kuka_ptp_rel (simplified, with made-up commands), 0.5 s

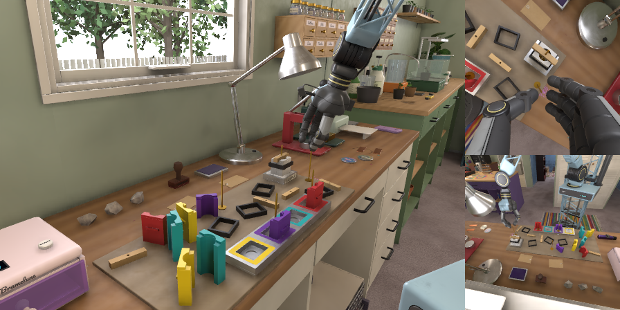R joints 19 38 2 97 21 35 -5, 802 -169 139, 25 15 -96, 86 -49 15, 14, tips 0 -20 176, 30 18 178, 0 17 178, -30 18 178. Torso joints 471. Camera 32 463 415, 86 -40 -32, -42 -91 1

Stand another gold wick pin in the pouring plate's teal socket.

PTP_REL {A1 0.04, A2 0.38, A3 0.06, A4 -0.17, A5 0.03, A6 -0.21, A7 -0.08}
